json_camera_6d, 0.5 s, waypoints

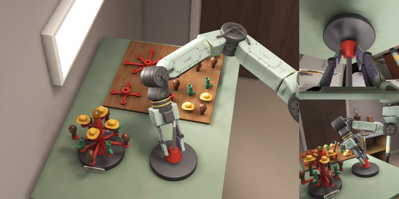R 76 158 1605, 24 94 24, 91 -31 28, 41. Base. Camera 1320, -2 -70 -71
{"arm": {"position": [0.076, 0.158, 1.605], "rotation": [-0.338, -0.152, 0.929, 0.910, -0.305, 0.281], "gripper": 0.041}, "base": [0.000, 0.000, 0.000]}

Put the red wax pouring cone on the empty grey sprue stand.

{"arm": {"position": [0.076, 0.167, 1.614], "rotation": [-0.339, -0.155, 0.928, 0.910, -0.304, 0.281], "gripper": 0.032}, "base": [0.000, 0.000, 0.000]}
